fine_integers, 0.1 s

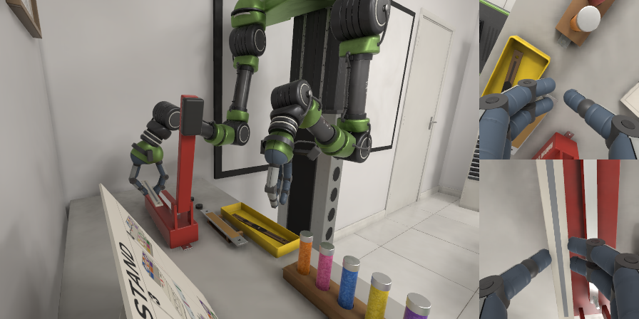R 552 -152 913, -2 -1 -100, -98 21 2, 15, tips 0 -16 144, 12 16 146, -12 16 146. L 414 225 967, 0 0 -100, 94 34 0, 9, tips 0 13 145, 12 -12 146, -12 -13 146. Base. Camera 818 529 1176, -67 -71 -23, -73 68 2
55241,-15194,91273,19681,-24245,-78,1474,0,-1562,14445,1151,1620,14587,-1152,1625,14626,41423,22464,96731,-17999,-25745,-16,903,0,1348,14501,1151,-1237,14610,-1152,-1293,14645,0,0,0

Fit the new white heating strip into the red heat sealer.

53654,-14522,90910,20227,-24025,-56,32,0,-200,13913,1152,566,14219,-1152,500,14250,41455,22473,96714,-17999,-25747,-12,925,0,1373,14510,1151,-1270,14623,-1152,-1321,14599,-1,1,-1
